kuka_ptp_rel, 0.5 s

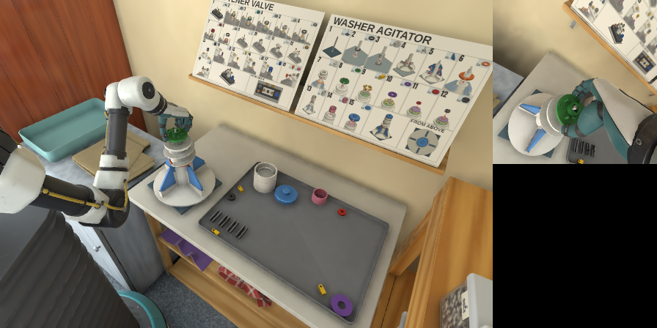R joints 22 6 111 -15 -101 28, 483 -316 266, 0 1 -100, 81 -58 -1, 68, tips 15 4 124, 24 87 125, 7 88 125, -10 43 56, -22 42 51. Torso joints 426. Base. Camera -237 -586 820, 73 3 -68, 7 -100 3

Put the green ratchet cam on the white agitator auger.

PTP_REL {A1 -0.62, A2 0.19, A3 -0.01, A4 0.21, A5 0.58, A6 0.29}
GRIP(53.4)
SET_thumb({thumb_x -1.3, thumb_y -0.1, thumb_z -0.1})
